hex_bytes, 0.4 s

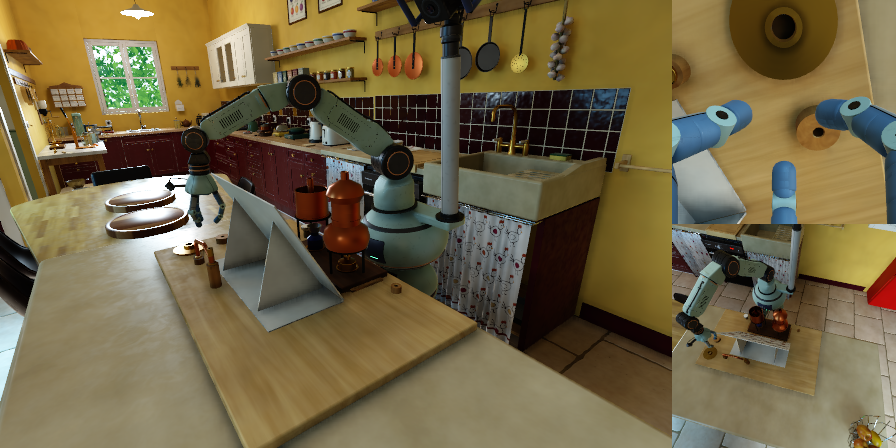R -432 360 1077, -5 100 -1, 26 2 97, 48, tips 0 -32 146, 28 16 147, -28 16 146. Base. Camera 477, -1 34 94, 100 4 0

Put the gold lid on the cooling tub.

A0D6BE9BF8197F1802A8A800800800800800800800800800800800800
